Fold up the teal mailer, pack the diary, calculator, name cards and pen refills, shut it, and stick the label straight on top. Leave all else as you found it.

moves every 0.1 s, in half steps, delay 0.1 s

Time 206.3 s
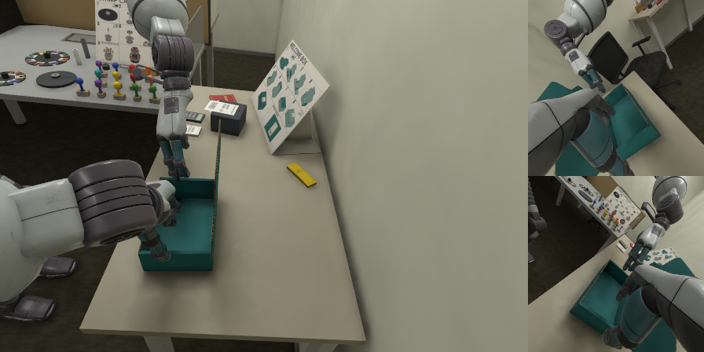C542 R464624336518598501494500600040t521517653i522599655m509554593e360570263 L459625396517598501494500600113t522510653i529374654m506380655e402528514

Lm500495500
hold
Rt500499500i500503500m500500502
Rt500491501i502512501m499502518
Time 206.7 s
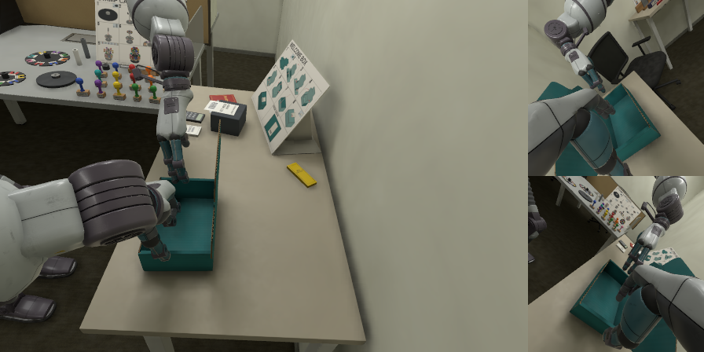C542 R464624336518598501494500600040t521517653i522599655m509554593e360570263 L459625396517598501494500600119t521514652i530371654m506370655e402528514

Rt500481501i505518501m498523546
Rt501479500i506524499m497552555
Rt500479498i506516499m499563539
Ri504511498m500546514
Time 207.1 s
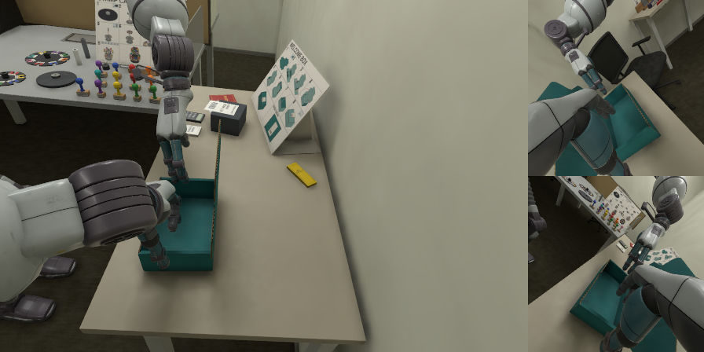C542 R464624336517598501494500600090t522496654i527623655m506589649e360570263 L459625396517598501494500600119t521514652i530371654m505369655e402528514

Rm500525501
Rm500514499
hold
Rm500504500
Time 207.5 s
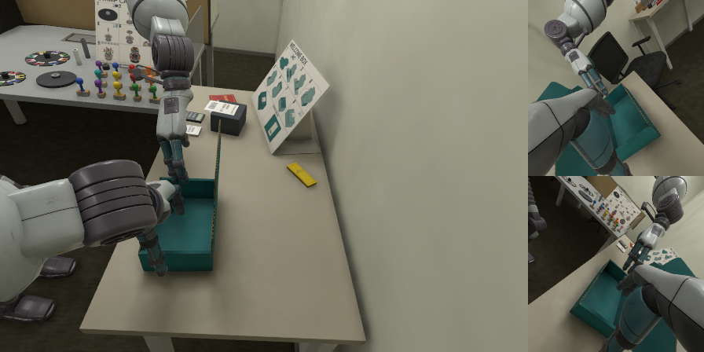C542 R464624336517598501494500600119t521487652i530629654m506626654e360570263 L459625396517598501494500600119t521514652i530371654m505369655e402528514

Le496518508
Le493544516
Le489562520
Le487568521
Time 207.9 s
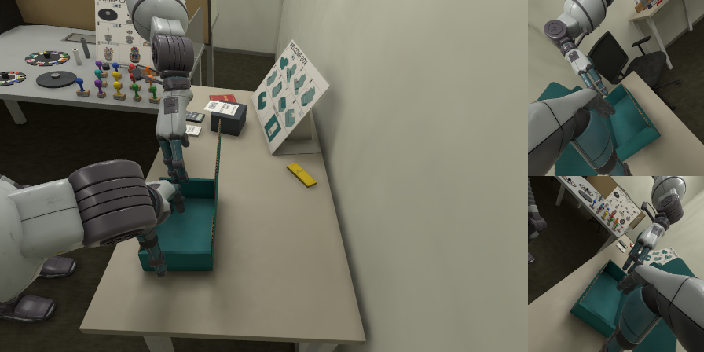C542 R464624336518598501494500600119t521486652i530629654m506630654e360570263 L459625396517598501494500600119t521514652i530371654m506369655e402532515

Le487568517
Le486570513
Le484568511
Le484568507
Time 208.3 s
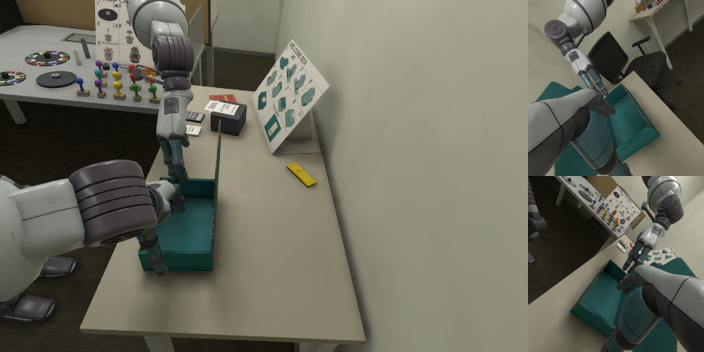C542 R464624336517598501494500600119t521486652i530629654m506630654e360570263 L459625396517598501494500600119t521514651i530371654m506369655e399546519

Le484570503
Le482570501
Le482568497
Le482568493
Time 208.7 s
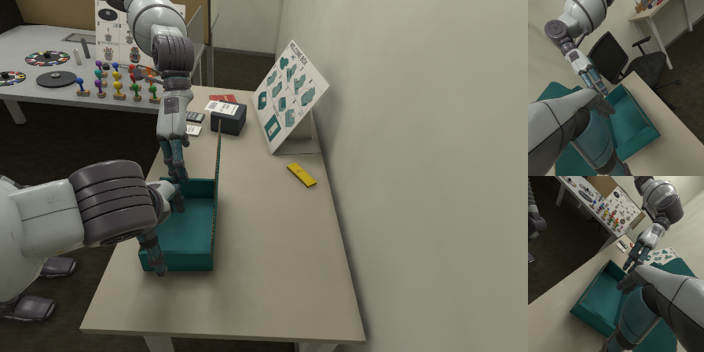C542 R464624336517598501494500600119t521486652i530629654m506630654e360570263 L459625396517599501494500600119t521514651i530371654m506369655e396560519

L498502500e480570489
Le479568487
Le479566483
Le481564481
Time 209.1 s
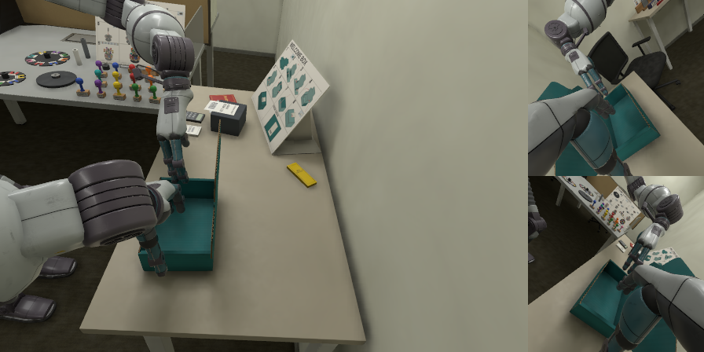C542 R464623336518598501494500600119t521486652i530629654m506630654e360570263 L459625396517598501494500600119t521514651i530371654m506369655e392574517

hold
hold
hold
hold
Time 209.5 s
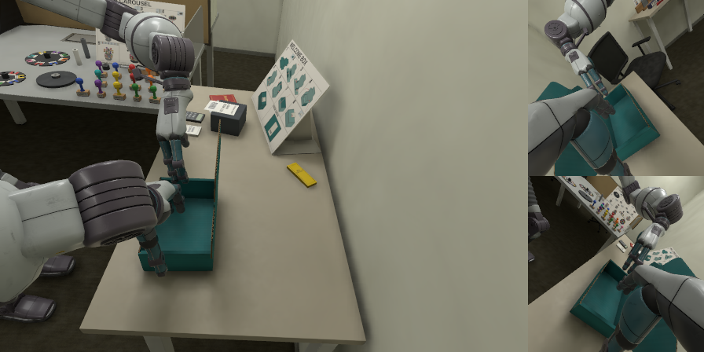C542 R464624336517598501494500600119t521486652i530629654m506630654e360570263 L459625396517598501494500600119t521514651i530371654m506369655e389582515

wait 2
B501499500
B504493500
B508484500
B512475500
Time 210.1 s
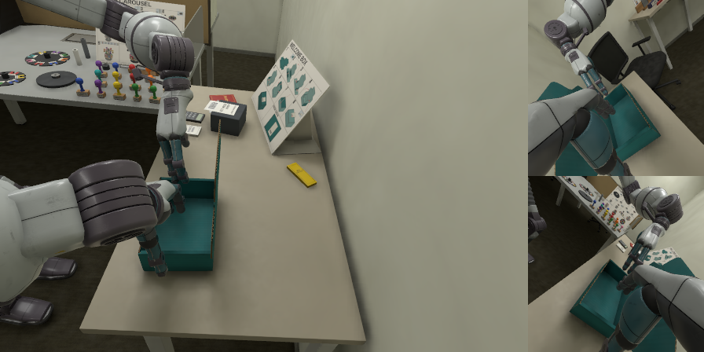C542 R464623335518598501494500600119t521486652i530629654m506630654e361570262 L459625396518598501494500600119t521514651i530371654m506369655e390582514

B515470499
B516469499
B514471499
B511477500
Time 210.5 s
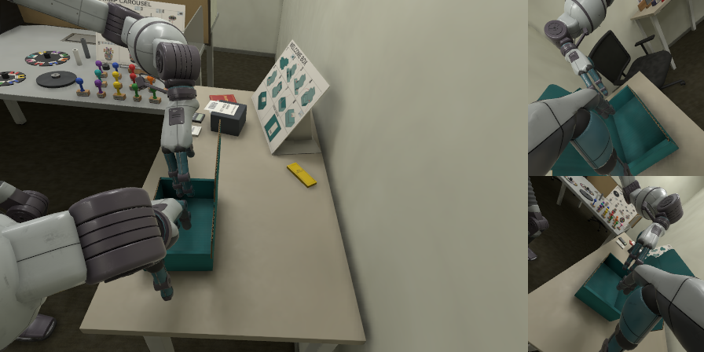C542 R470624323517598501494500600119t521486652i530629654m506630654e366570251 L465625384518598501494500600119t521514651i530371654m506369655e396582503

R496496504 B507485500
hold
hold
hold
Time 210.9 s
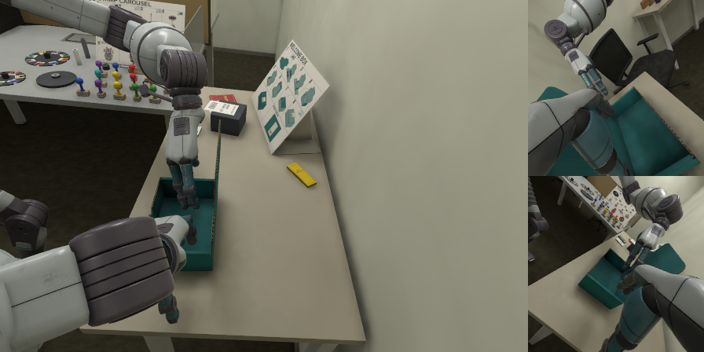C542 R474624316517598501494500600119t521486652i530629654m506630654e369570244 L468625376517598502494500600119t521514651i530371654m506369655e399582496

hold
hold
hold
hold
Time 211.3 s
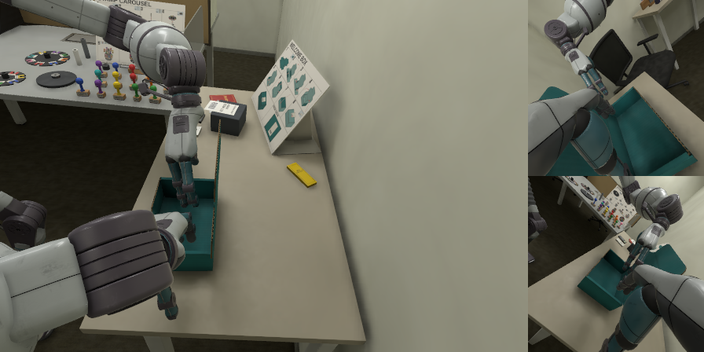C542 R473624317518598501494500600119t521486652i530629654m506630654e369570244 L468625378518598501494500600119t521514651i530371654m506369655e399582496

hold
hold
hold
hold
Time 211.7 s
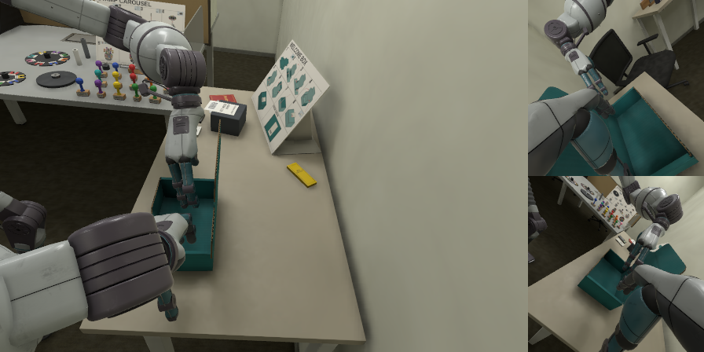C542 R473624317517598501494500600119t521486652i530629654m506630654e369570244 L468625377518598501494500600119t521514651i530371654m506369655e399582496

hold
hold
hold
R496500498t500502501i500498501m500498501 L492488542500498500500t500498501i500501500m500502500
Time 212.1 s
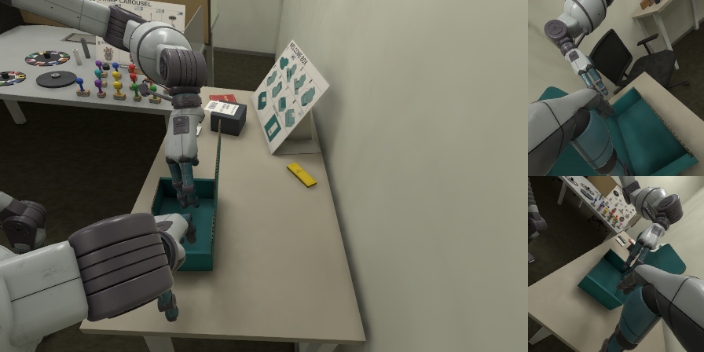C542 R473624317517598501494500600119t521486652i530629654m506630654e369570244 L468625377518598501494500600119t521514651i530371654m506369655e399582496

R492500496t500504501m500498500 L483478585500496498500t500496502i500503501m500504500
R488498498t500505501i500499500m500499500 L480470613
R488496500t500509502i500498501m500499500 L476472611500496498500t500496501i500498500m500501500
R488498496t500503500m500499500 L480470609i500501500m500503500e449470586
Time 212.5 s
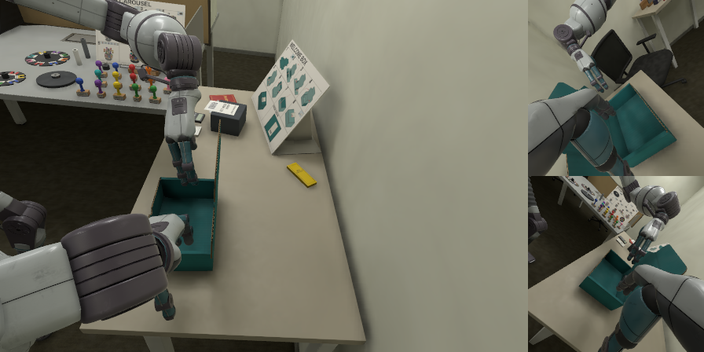C542 R472623316518598501494500600116t521491653i530627654m506628654e368569243 L464620394519598501492500600116t521510653i529375655m506373655e393580508

R490500494t500503500i500495500m500495500 L480472605502496500500t500495501i501500500m500501500e447468584
R490502494 L482472605500496500500t500488502i500505501m500504500e443468580
R490500496t500503500i500497500m500495500 L480472607500494500500t500497500i500502500m500502500e439470576
R490498498t500503500i500496500m500495500 L480472609t500500499i500503499m500505500e435466573
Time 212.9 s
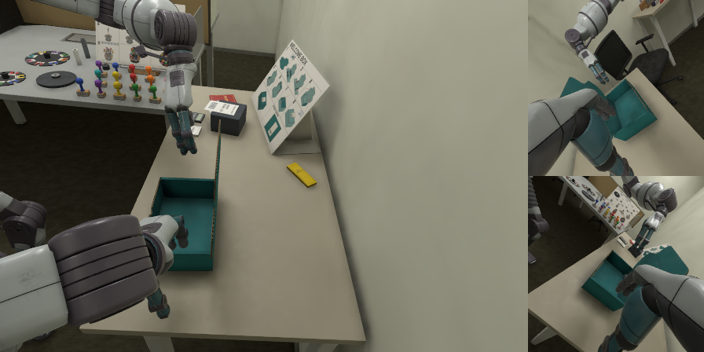C542 R469624315517598501494500600107t522495653i530622655m506624654e366569242 L460615415520598502489500599105t522502654i530378656m506376655e381574525

R490498498t500504500i500495500m500495500 L480474609502496500500t500502499i500501499m500505500e435466569
R490500496t500503500m500495500 L488482609502496500500t500502500m501500500e436468560
R490502494t500504500i500496500m500495500 L496494606500496500500t500495501i500502501m500501500e438472554
R490498496t500504500i500496500m500495500 L506504606500496498500t500499500i500501500m500501500
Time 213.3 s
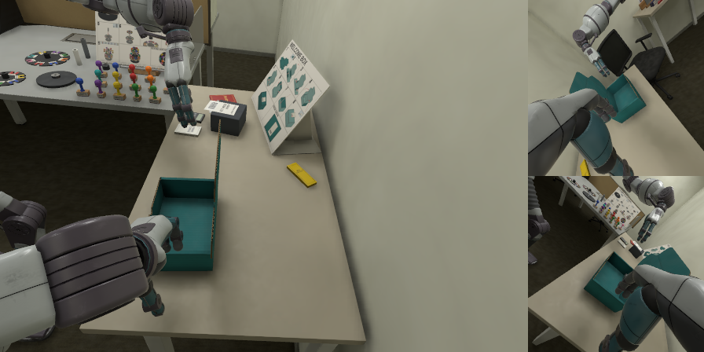C542 R467623315517598501494500600097t522500653i530616655m506618654e364569240 L456610437521598503486500599105t521504654i530380655m506379655e367568539

R490500496t500504500i500497500m500499500 L512518608502496500500t500497500i500502500
R490498496t500513501i500492501m500496500 L518522609502496500500t500494501i500505501m500503500
R490500496t500502500i500498500m500497500 L520524609502494498500t500489501i500508501m500505500
R490500496t500502500i500497500m500495500 L520526607t500503499i500499499m500500499e457482526
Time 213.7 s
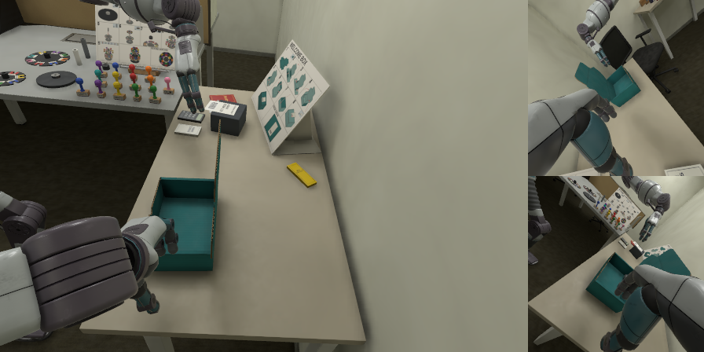C542 R465623314518598501494500600082t522509654i530610655m506613654e362568239 L458613459522597504483500599095t522498654i530384656m506382655e356564547

R490500496t500500499i500498499m500495500 L518524607502496498500m500498500e463482521
R490498496i500497500m500495500 L520524607500496498500e467486519
R488502496t500503500i500496500m500495500 L518526607500494498500i500498500e473490515
R490500496t500501500i500499500m499500500 L520526607e476492513
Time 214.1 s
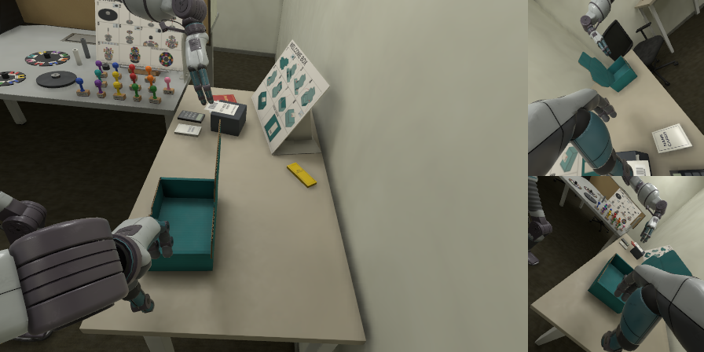C542 R463623313518598501494500600077t522510653i530607655m506607654e360567238 L462618481524597504480501598101t521502653i530382654m506381655e347561551

R490498496t500507500i500496500m500498500 L520524607502496498500
R488500498t500501500i500499500 L518526605502496498500
R490498496t500503500i500496500m500495500 L518524607502494498500
R490498496t500504500i500496500m500495500 L518524609502494498500
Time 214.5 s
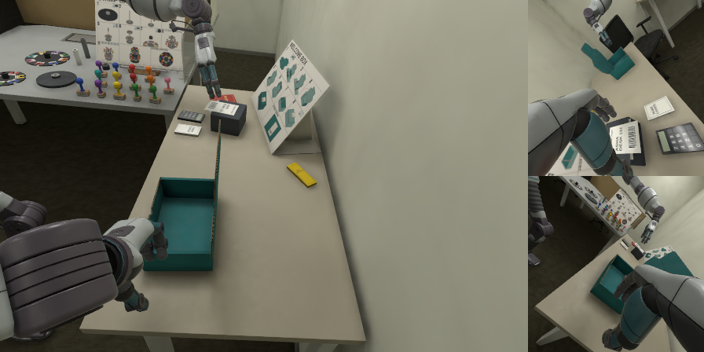C542 R461623313518598501494500600071t522513653i529604655m506605654e358567236 L465623503525597505478501597101t521503653i530381655m506381655e343560553

R490500496i500495500m500495500 L518526607502496498500
R490500496t500504500i500495500m500495500 L520526607502496498500e504500498
R490500496t500504500i500495500m500495500 L520526607502494498500
R490500496i500495500m500495500 L520522607504494498500
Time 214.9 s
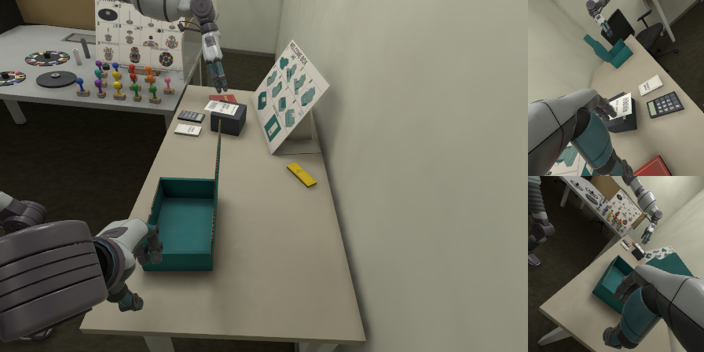C542 R459622312518598501494500600060t522518653i529598655m506598655e357566235 L469628526526596506475501597101t521503653i530381655m506381655e342561553

R490500498t500504500i500496500m500496500 L516526597
R494500498500502500500t500501500i500498500m500499500 L510516564502498500500
Rt500506499i500495499m500498499
Rt499500500i500499500m500499500
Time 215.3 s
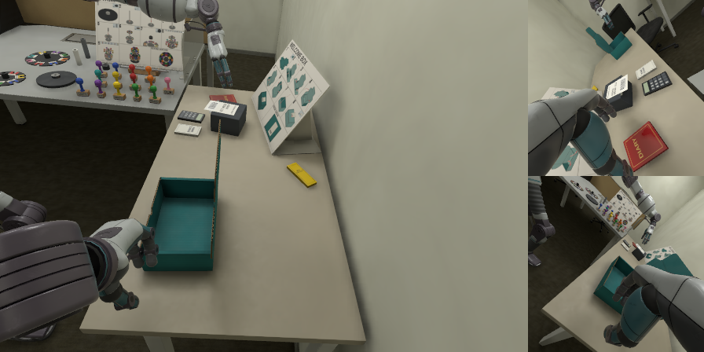C542 R457622311518598501495500600052t522521653i529594655m506594654e355565234 L471632543526596507472501596101t521503653i530381655m506381655e345563551

Rt500501500i500499500
Ri500502500
hold
hold
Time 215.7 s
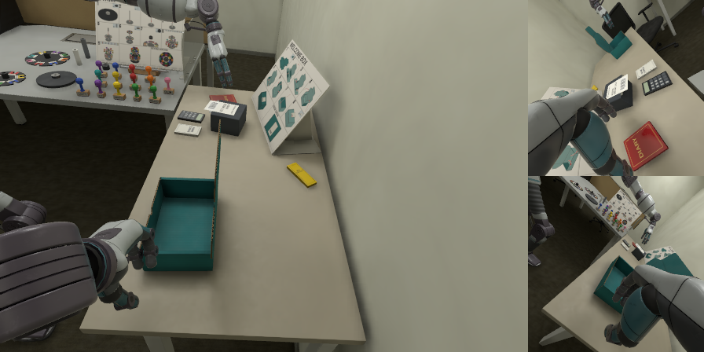C542 R457622311518598501495500600050t522523653i529592654m506593654e355565234 L471632542526596508472500596101t521503653i530381655m506381655e345563551

L502500500
hold
hold
hold
L502534502495498516500
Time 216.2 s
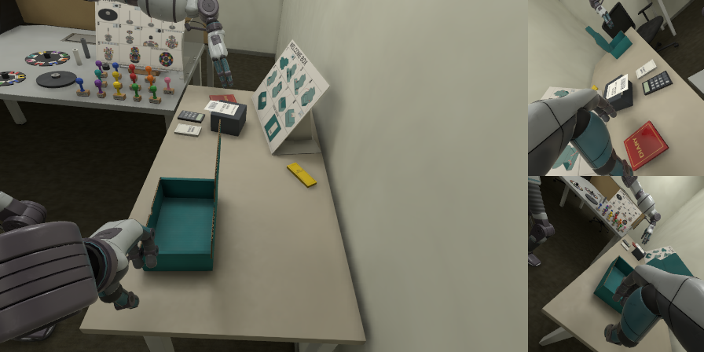C542 R457622311518598501495500600050t522523653i529593654m506593654e355565234 L472632542526596508472500596101t521503653i530381655m506381655e345563551

L504568504491498532500
L506588502489500538500
L508580504491500534500m500501500e592528436
L502566500495500522500e566520451
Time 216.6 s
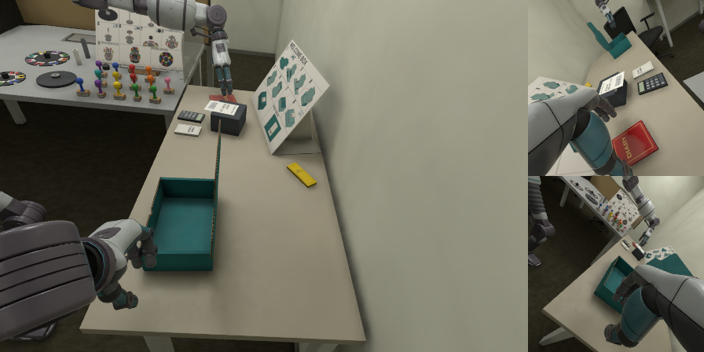C542 R457622311518598501495500600050t522523653i529593654m506593654e355565234 L471643543510599502472501596101t521503653i530381655m506381655e357569544

L500550500t500497500i500502500
R496498500 L496538500t500498500i500501500
L498530500t500495501i500503501m500502500
Lt500498500i500501500m500501500
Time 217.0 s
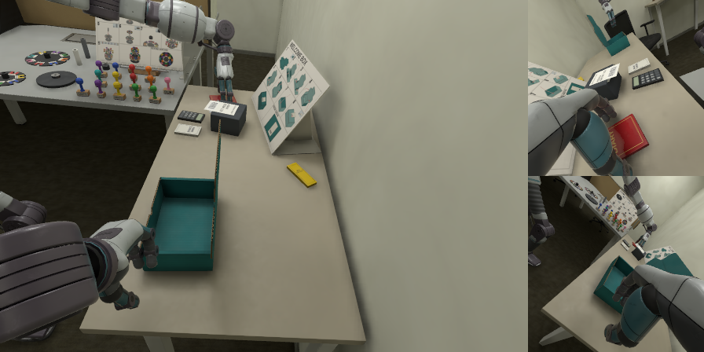C542 R457622311518598501495500600050t522523653i529593654m506593654e355565234 L471654543500600499472501596098t522501653i530383655m506381655e367573537

L500510500t500495500i500504500m500504500
Lm500505501
Lt500494500i500504500m500506500
Lt499494500i500504500
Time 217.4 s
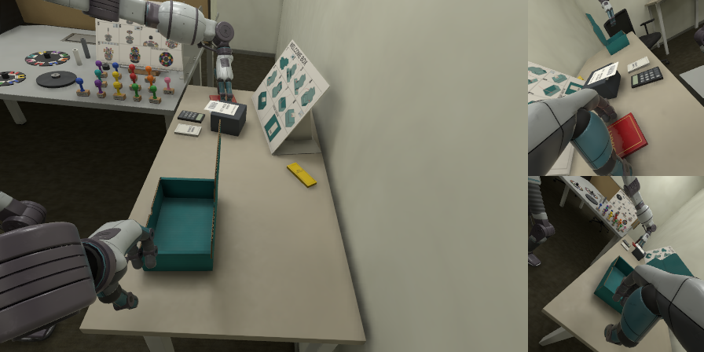C542 R457622311518598501495500600050t522523653i529593654m506593654e355565234 L471655542501600499472501596094t522499653i530386655m506383654e367573537

L500510502t499494500i500504500
Lt500494501i500504500m499505501
Lt500494501i500505500m499505501
Lt500494500i500505500m500505500
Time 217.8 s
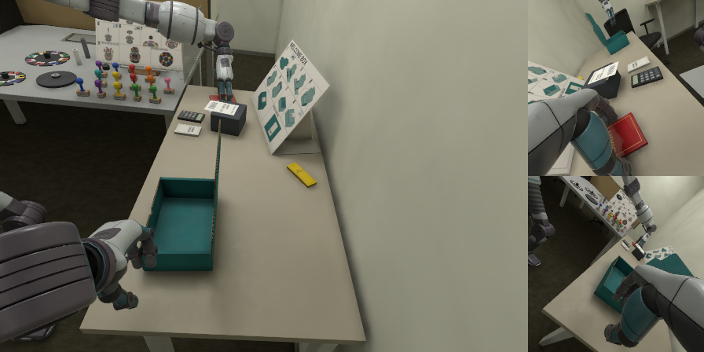C542 R457622311518598501495500600050t522523653i529593654m506593654e355565234 L471655543501600500471501596087t521496653i530389655m506387654e367573537

Lt500496500i500505500m500505500
Lt500496500i500505500m500505500
Lt500495500m500505500
Li500505500m500505500
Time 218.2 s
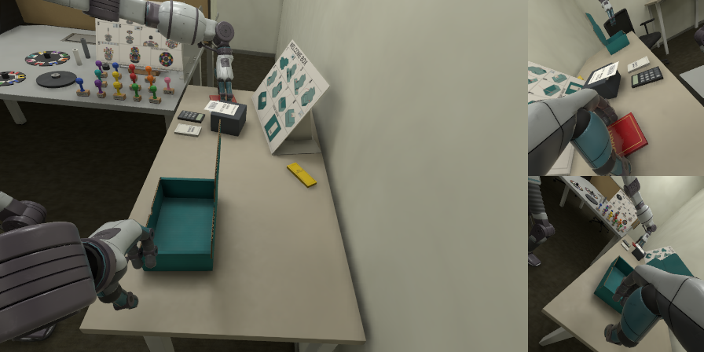C542 R457622311518598501495500600050t522523653i529593654m506593654e355565234 L471655543501600500472501596081t522494653i530394655m506392654e367573537

Lt500495500i500505500m500505500
Lt500495500m500505500
Lt500494500i500505500m500505500
Li500505500m500505500
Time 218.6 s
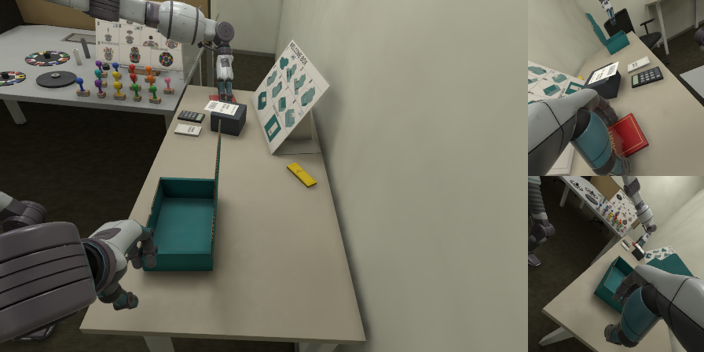C542 R457622311518598501495500600050t522523653i529593654m506593654e355565234 L471655543500600500471501596075t521492653i530396655m506397654e367573536

Lt500499500i500505500m500499500
Li500505500
hold
Lt500496500i500501500m500501500
Lt500490500i500505500m500503500
Lt501485500i500508500m500505500
Lt501484499i500510499m500505499
Lt501484499i500511499m500506499
Lm500507499
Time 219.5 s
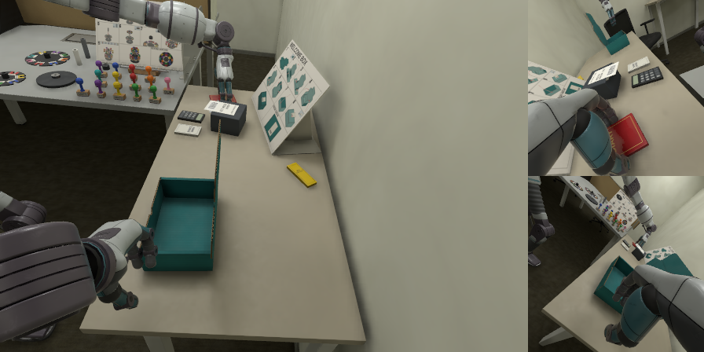C542 R457622311518598501495500600050t522523653i529593654m506593654e355565234 L471655543500600500471500596070t521489653i530399654m506398654e367573536

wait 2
L500478500
L500444500
L500418502
L498414500
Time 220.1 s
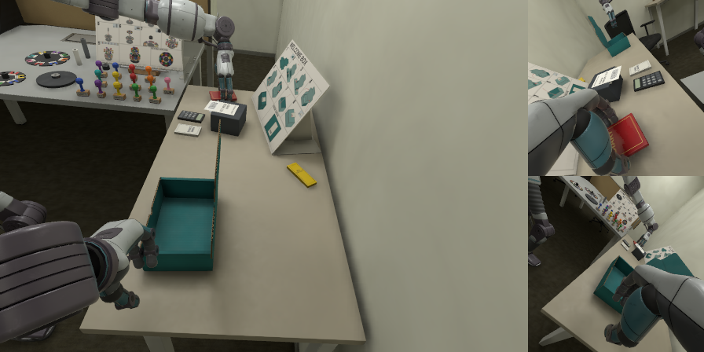C542 R457622311518598501495500600050t522523653i529593654m506593654e355565234 L471648543500600500472500596070t522489653i530399654m506399654e365571538

L498420488500502500500e485464523
L495430472
L490448442500504502500
L483460419
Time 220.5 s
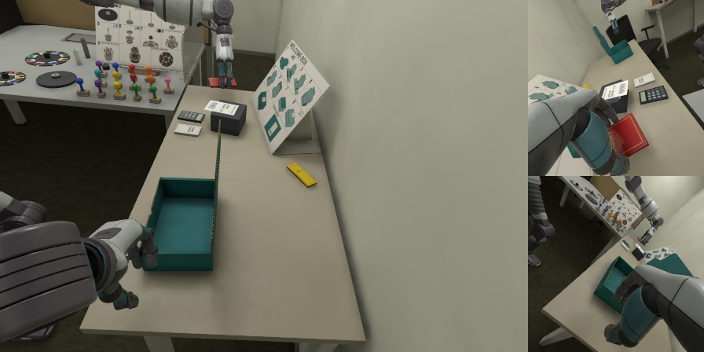C542 R457622311518598501495500600050t522523653i529593654m506593654e355565234 L471633539500600501472500596070t522489653i530399654m506399654e361564543

L478468401498504500500
L478468397498504500500e473490517
L478472393498504500500e482490513
L480472393498504500500e488492508
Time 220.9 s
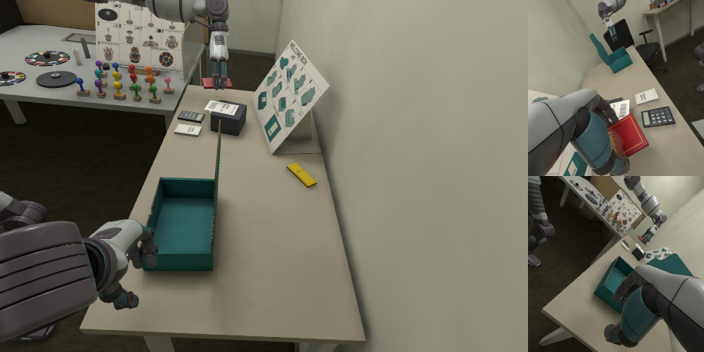C542 R457622311518598501495500600050t522523653i529593654m506593654e355565234 L467626519500600501475499597070t522489653i530400654m506399654e355563547

L478474393496504500500e492496504
L478472395496506500500
L478470395
L478472393498504500500
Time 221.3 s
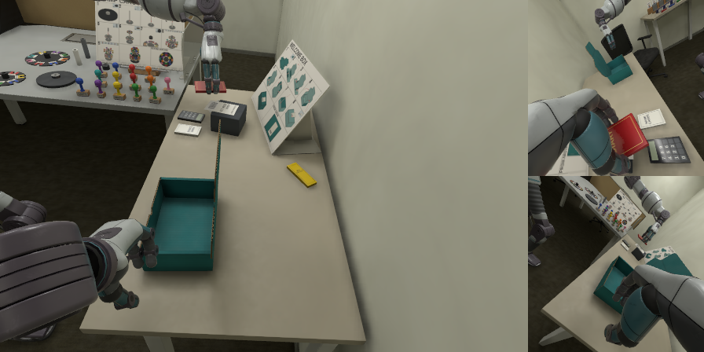C542 R457622311518598501495500600050t522523653i529593654m506593654e355565234 L463620497500600501479499598070t522489653i530400654m506399654e353561549

L480472393498504500500
L480472395498506500500e520500489
L478472395e524496489
L478472395498504500500
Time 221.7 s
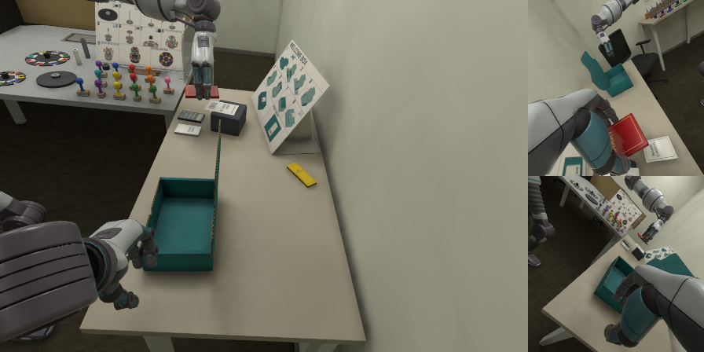C542 R457622311518598501495500600050t522523653i529593654m506593654e355565234 L459614475500600500481500598070t522489653i530400654m506399654e356562547

L480478393498504500500
L484484395498506500500
L490498394
L496514394500504500500e549522460
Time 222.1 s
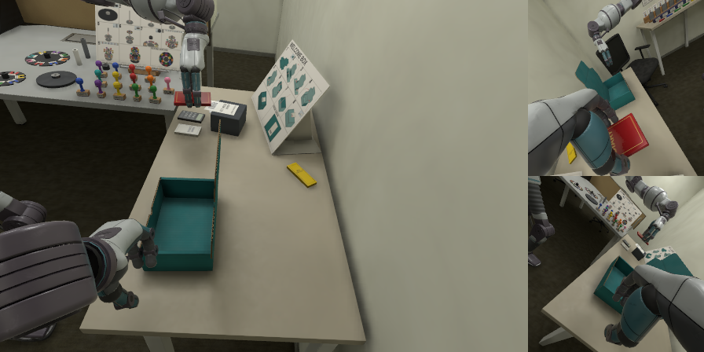C542 R457622311518598501495500600050t522523653i529593654m506593654e355565234 L455611454500600500484500599070t522489653i530400654m506399654e362563543

L500526394500504500500e552524454
L502534394500504500500e550530450
L502536394498504500500e550534446
L502538396498504500500e548534442
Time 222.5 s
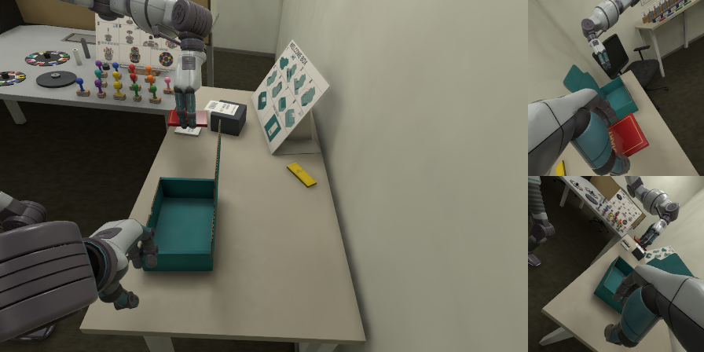C542 R457622311518598501495500600050t522523653i529593654m506593654e355565234 L456616432500600501487499599070t522489653i530400654m506399654e373569534

L504536396498504498500e548532440
L504536396500504498500e548530436
L504538394500504500500e547532432
L504534394500506498500e545530428
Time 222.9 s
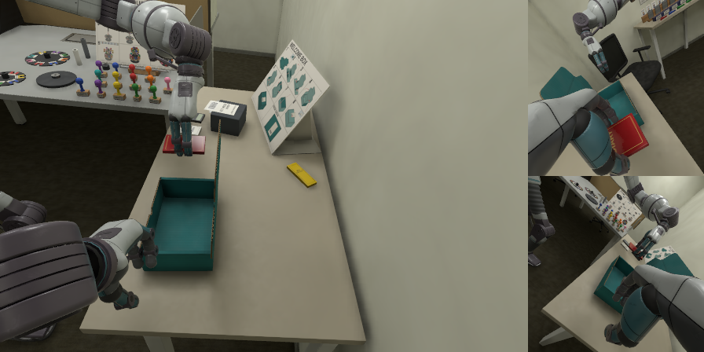C542 R457623311518598501495500600050t522523653i529593654m506593654e355565234 L457624410500600501490499599070t522489653i530400654m506399654e383575522

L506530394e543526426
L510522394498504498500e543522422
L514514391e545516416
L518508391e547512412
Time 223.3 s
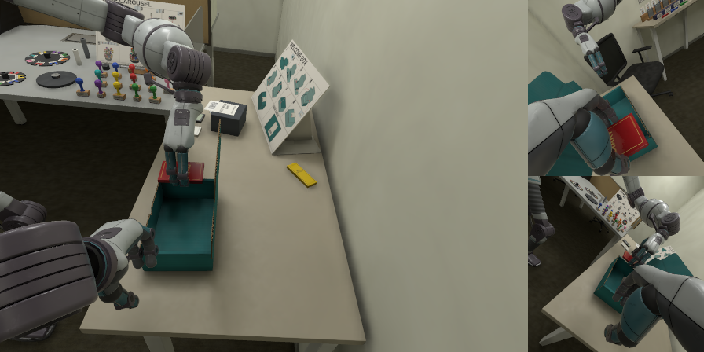C542 R457622311518598501495500600050t522523653i529593654m506593654e355565234 L459630388500600500493500600070t522489653i530400654m506399654e393581506

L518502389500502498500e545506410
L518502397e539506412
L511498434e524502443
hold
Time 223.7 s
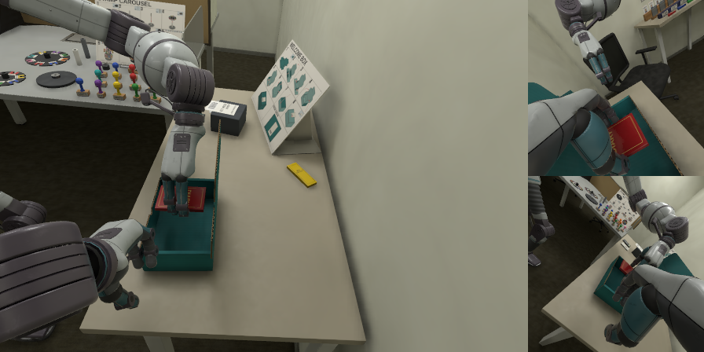C542 R457622311518598501495500600050t522523653i529593654m506593654e355565234 L464630367500600500494500600070t522489653i530399654m506399654e403582488

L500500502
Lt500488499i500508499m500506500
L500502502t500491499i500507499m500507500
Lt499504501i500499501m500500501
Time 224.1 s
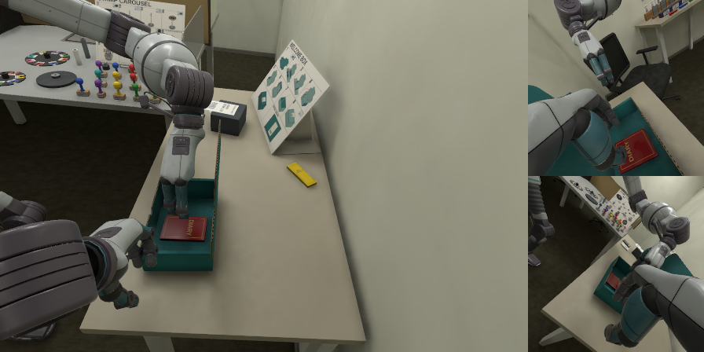C542 R457622312518598501495500600050t522523653i529593654m506593654e355565234 L464630366500600500494500600042t522471652i529412653m506407654e404583485

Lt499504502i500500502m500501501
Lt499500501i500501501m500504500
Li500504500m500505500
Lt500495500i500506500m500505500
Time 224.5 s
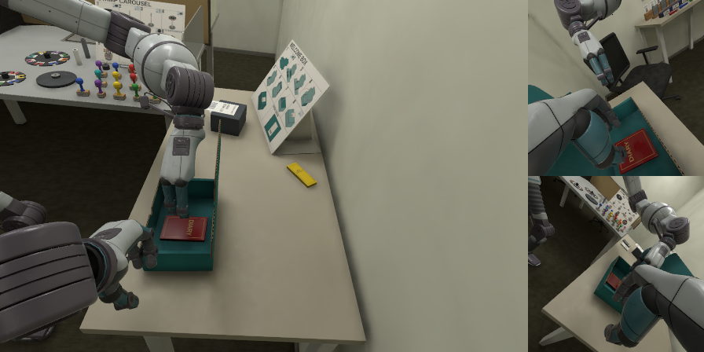C542 R457622311518598501495500600050t522523653i529593654m506593654e355565234 L464630366500600500494500600040t521472653i529413655m506411654e404583485

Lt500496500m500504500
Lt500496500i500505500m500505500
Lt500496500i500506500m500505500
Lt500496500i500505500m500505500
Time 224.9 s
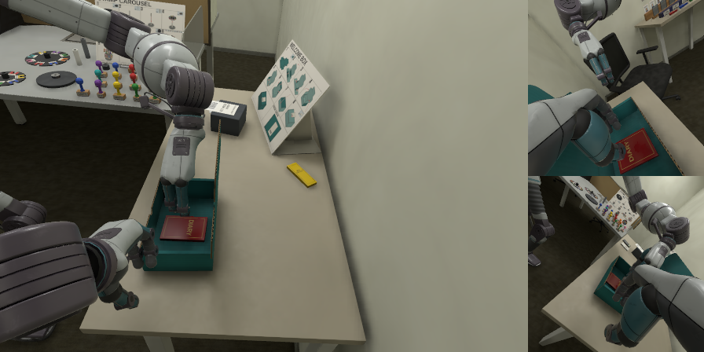C542 R457622311518598501495500600050t522523653i529593654m506593654e355565234 L464630366501600500494500600029t521467653i529419655m506417654e404583486

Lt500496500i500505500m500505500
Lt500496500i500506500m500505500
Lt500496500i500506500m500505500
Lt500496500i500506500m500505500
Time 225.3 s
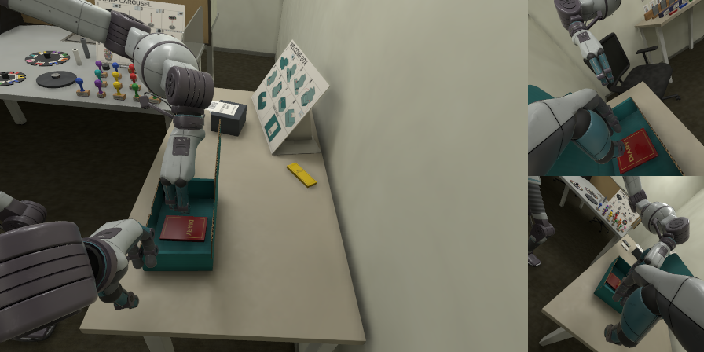C542 R457622311518598501495500600050t522523653i529593654m506593654e355565234 L464630366501600500494500600017t522462653i529427655m506423654e404583486

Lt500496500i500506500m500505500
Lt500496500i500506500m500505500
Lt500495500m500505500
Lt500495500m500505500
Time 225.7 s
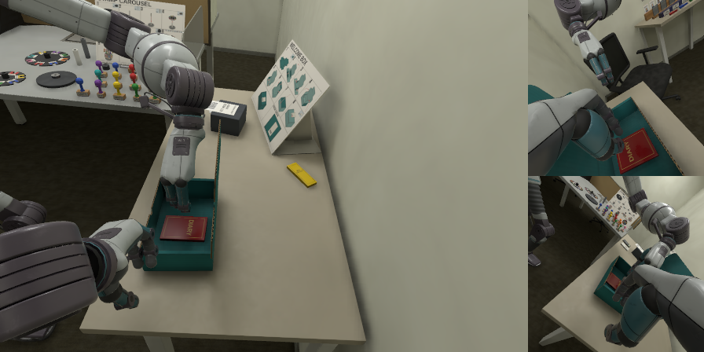C542 R457622311518598501495500600050t522523653i529593654m506593654e355565234 L464630366501600500494500600006t522457653i529434655m506429654e404583486

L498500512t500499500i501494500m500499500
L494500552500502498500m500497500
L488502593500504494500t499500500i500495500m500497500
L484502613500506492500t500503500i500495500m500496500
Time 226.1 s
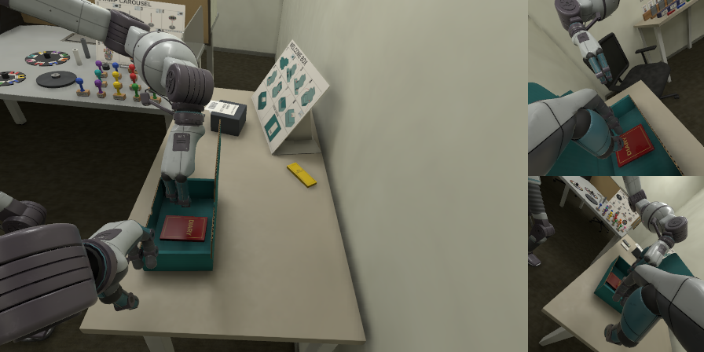C542 R457623311518598501495500600050t522523653i529593654m506593654e355565234 L463631372502600500495500600005t522455653i530430655m506429654e402583489

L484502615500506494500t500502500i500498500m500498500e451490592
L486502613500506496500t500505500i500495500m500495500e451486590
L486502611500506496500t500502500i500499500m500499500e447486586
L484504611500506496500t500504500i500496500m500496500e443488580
